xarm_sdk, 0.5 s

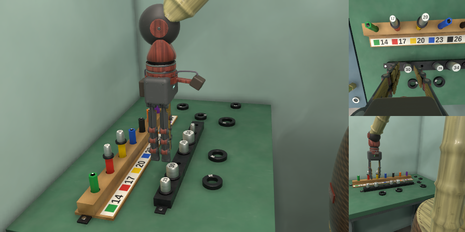R 619 165 904, 1 0 -100, 0 -100 0, 44. Camera 419 789 1268, 24 -88 -40, -97 -25 -3
arm.set_servo_cartesian([618.9, 165.4, 904.3, -180.0, -0.7, 0.0])
arm.set_gripper_position(283)

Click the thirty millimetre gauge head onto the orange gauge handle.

arm.set_servo_cartesian([601.9, 162.0, 887.1, -180.0, -0.2, 0.0])
